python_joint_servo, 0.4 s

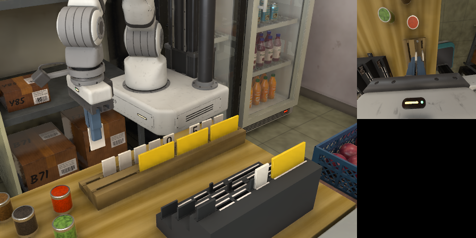R joints -40 24 100 0 56 46, 462 339 154, 1 0 -100, -11 -99 -1, 4. Torso joints 490. Base. Camera 787 950 558, -59 -64 -49, -73 68 -1
arm.servo_j([-0.701, 0.415, 1.744, 0.000, 0.976, 0.806])
arm.gripper.move(0.004)
torso.move(0.490)
base.move(0.000, 0.000, 0.000)

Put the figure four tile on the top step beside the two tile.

arm.servo_j([-0.854, 0.469, 1.544, 0.001, 1.122, 0.959])
arm.gripper.move(0.000)
